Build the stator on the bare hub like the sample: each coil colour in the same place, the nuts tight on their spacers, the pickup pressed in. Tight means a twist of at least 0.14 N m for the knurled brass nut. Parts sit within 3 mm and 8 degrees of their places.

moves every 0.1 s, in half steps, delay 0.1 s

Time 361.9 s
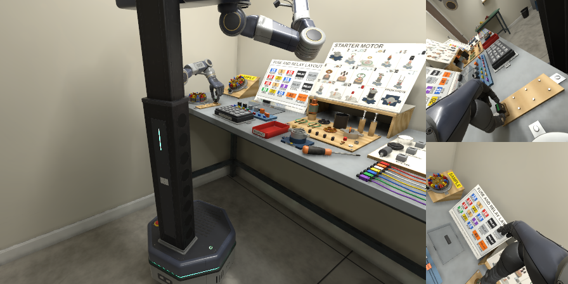C524 R600511576500600500549500587096t515488623i521606624m504606625r487607622l472604602e588510494 L500595634504600495441507581013t515473624i515433625m507457574r490460566l479461559e446554597

Lt500497500i500505500
hold
Lt500497500i500505500
Li501504499
Lt501491498i502510497m500500498r500500498l500500498
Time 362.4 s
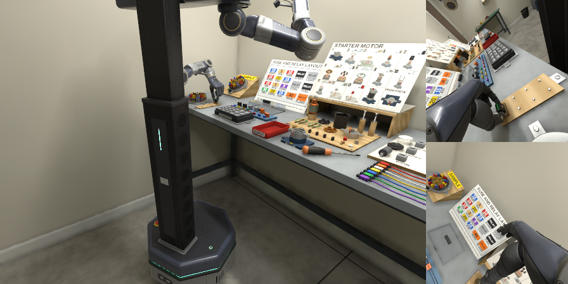C524 R600511576500600500549500587096t515488623i521606624m504606625r487607622l472604602e588510494 L500595634504600495441507581008t515470624i515437626m507457574r490460566l479461559e446554597

Lt502485495i503515494m500500497r500500497
Lt502484495m500500497r500500497l501500497
L497490499t502483495i502516495m500500497r500500497
L497474499m500500497r500500497l501499498
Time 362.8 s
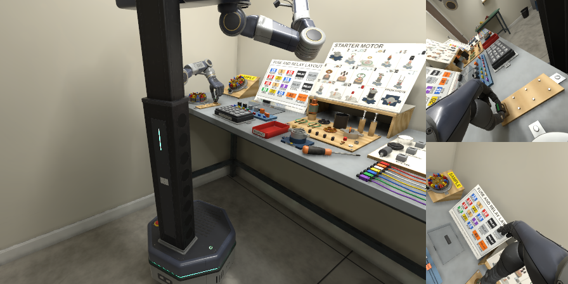C524 R600511576500600500549500587096t515488623i521606624m504606625r487607622l472604602e588510494 L500595634504600495441507581006t515469624i516439625m507457572r490460563l479461557e446554597

L489452501m500500497r500500497l500500498
L478430504i503516494m500500497r500500497l500500498
L452436511e459496529
L423464516m500500497r500499497l500499498e412498539
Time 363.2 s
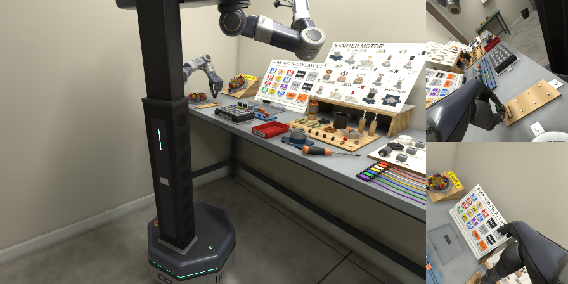C524 R600511576500600500549500587096t515488623i521606624m504606625r487607622l472604602e588510494 L498585634504600495441507581006t515469624i516439626m507457568r490460560l479460554e447554598

L404488519e394496535
L398498520m500500497l500499498e398492524
L397500518e403486517
L399500517m500499498r499499499l500499499e408482512
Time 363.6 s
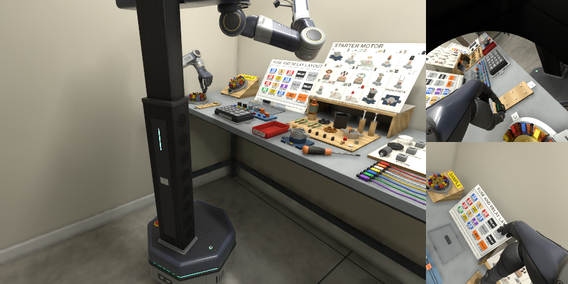C524 R600511576500600500549500587096t515488623i521606624m504606625r487607622l472604602e588510494 L479581639504600495441506581006t515469624i516440625m507457565r490459557l479459552e426553605

L400502519e417478508
L402506520e427478505
L425522515m500499499r500498499e443480502
L461542506e461484502
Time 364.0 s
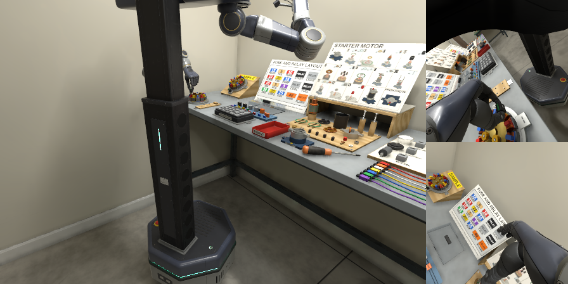C524 R600511576500600500549500587096t515488623i521606624m504606625r487607622l472604602e588510494 L458581643504600495441507581006t515469624i516440625m507456563r490458556l478458551e407549606

L485548501e475486504
L497542499e483488506
L500526500500500500500e490492507
L499510498e497496504
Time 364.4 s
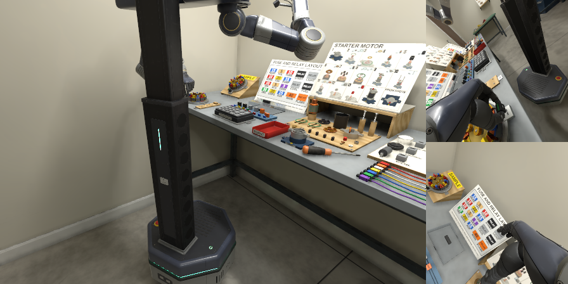C524 R600510576500600500549500587096t515488623i521606624m504606625r487607622l472604602e588510494 L452590644504600494441507581007t515469624i516440625m507455562r490457556l478458551e400546606

hold
Lt503483494
hold
hold
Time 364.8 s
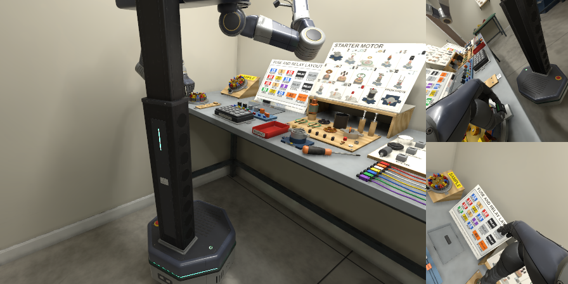C524 R600511576500600500549500587096t515488623i521606624m504606625r487607622l472604602e588510494 L452592644504600494441507581007t515469624i516440625m507455562r490457556l478458551e399546606

hold
L499498498
hold
L499498498
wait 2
L500500500
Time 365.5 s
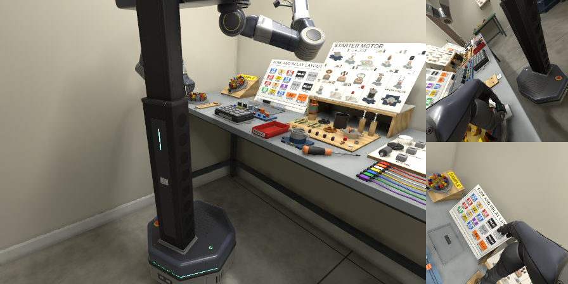C524 R600511576500600500549500587096t515488623i521606624m504606625r487607622l472604602e588510494 L453592644504600494441507581007t516469624i516439625m507455562r490457556l478458551e399546606

L500502500502498499500
L500504500
L498508501
L497510499
L499510498
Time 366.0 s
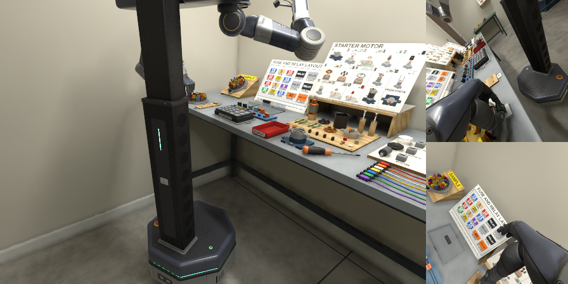C524 R600511576500600500549500587096t515488623i521606624m504606625r487607622l472604602e588510494 L453593644504600495441507580007t516469624i516439625m507455562r490457556l478458551e399546606

L499508498
L499508498
L497506499
L497504499
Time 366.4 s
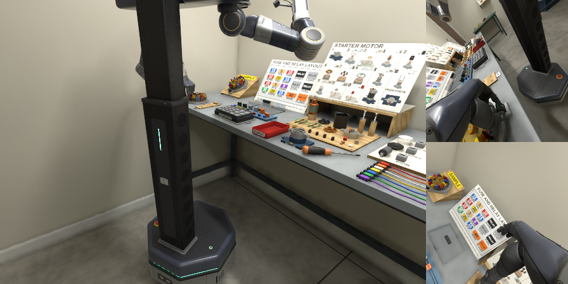C524 R600511576500600500549500587096t515488623i521606624m504606625r487607622l472604602e588510494 L453596644504600495441507580007t516469624i516439625m507455562r490457556l478458551e400546606

hold
hold
L499506498t503480493i503520492m500500501
L499512498t504468486i505531485r500501501
L497514499t505462481i507537479
